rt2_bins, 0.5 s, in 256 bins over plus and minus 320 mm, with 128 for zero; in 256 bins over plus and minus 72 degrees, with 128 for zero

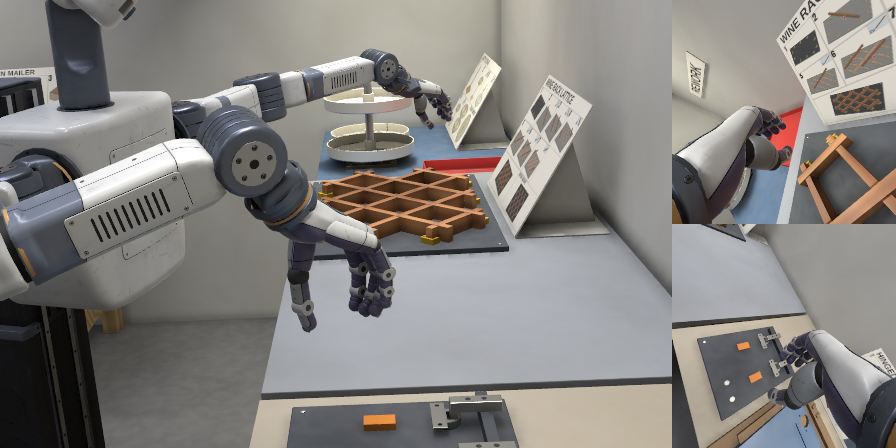R 501 -261 224, 0 0 -100, 57 82 0, 50, tips 15 14 125, 21 79 126, 4 79 125, -12 80 122, -27 82 109. L 330 968 173, 4 34 -94, -64 -71 -29, 33, tips 15 -44 123, 21 -92 125, 4 -92 125, -13 -94 122, -27 -94 107. Base. Camera 806 -1104 598, -32 90 -30, 95 31 -6

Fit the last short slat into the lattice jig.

0 128 128 128 128 128 128 121 128 128 128 128 128 128 128 128 128 128 128 128 128 128 128 122 111 135 128 128 128 166 128 128 128 128 128 128 128 128 128 128 128 128 128 128 128 128 128 128
